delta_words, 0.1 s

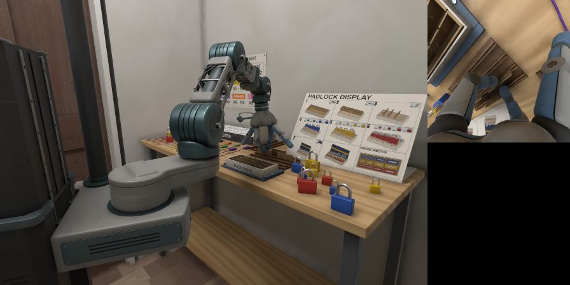R 212 279 1011, 8 99 -9, 75 0 66, 12, tips 0 -15 157, 124 0 138, 0 15 157, -124 0 138. Base. Camera 1146, -1 24 97, 100 4 0

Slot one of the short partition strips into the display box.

R down 6 close 1t500500500i500500500m500499500r500500500 B500500500
